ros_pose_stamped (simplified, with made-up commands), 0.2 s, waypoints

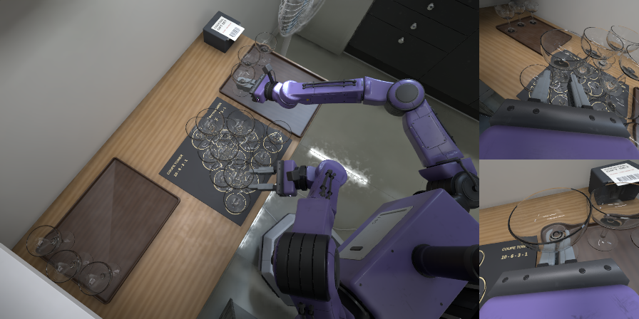R 774 -92 62, 85 31 -42, 34 -94 0, 10. L 443 138 168, 62 66 -42, 73 -68 0, 36. Base. Camera 353 324 910, 21 -24 -95, -63 -77 6
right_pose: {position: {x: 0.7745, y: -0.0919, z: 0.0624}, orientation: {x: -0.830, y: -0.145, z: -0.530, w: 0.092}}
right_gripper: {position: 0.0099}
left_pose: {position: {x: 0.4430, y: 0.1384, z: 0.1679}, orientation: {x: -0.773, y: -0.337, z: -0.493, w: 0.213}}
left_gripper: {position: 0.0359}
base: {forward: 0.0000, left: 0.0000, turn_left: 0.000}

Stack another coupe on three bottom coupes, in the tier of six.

right_pose: {position: {x: 0.7519, y: -0.0923, z: 0.0879}, orientation: {x: -0.832, y: -0.137, z: -0.531, w: 0.087}}
right_gripper: {position: 0.0000}
left_pose: {position: {x: 0.4166, y: 0.1206, z: 0.2203}, orientation: {x: -0.749, y: -0.386, z: -0.478, w: 0.245}}
